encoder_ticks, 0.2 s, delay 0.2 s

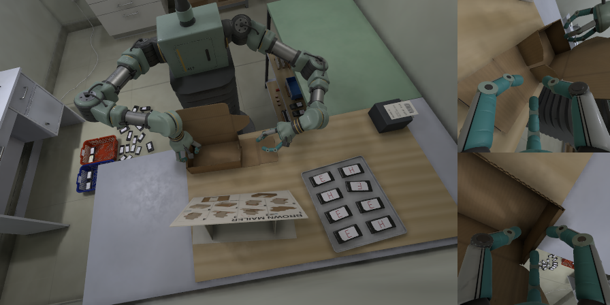R joints 106 31 -106 106 -108 94 -41, 475 -124 947, 1 0 -100, -10 -100 0, 49, tips 0 -33 146, 28 16 146, -27 17 146. L joints 56 54 -53 87 -80 90 -100, 495 205 933, -6 -86 -50, -4 -50 86, 39, tips 0 25 147, 25 -14 147, -25 -14 147. Torso joints 326. Base. Camera 926 90 1785, -44 -4 -90, 17 98 -13
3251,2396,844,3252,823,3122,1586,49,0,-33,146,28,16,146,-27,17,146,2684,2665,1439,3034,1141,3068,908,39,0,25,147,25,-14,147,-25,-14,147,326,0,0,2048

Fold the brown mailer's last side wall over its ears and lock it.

3239,2415,848,3256,825,3106,1578,53,0,-33,147,32,18,148,-28,19,147,2694,2694,1418,2862,1162,3220,684,19,0,16,146,15,-9,146,-15,-9,146,326,0,0,2048
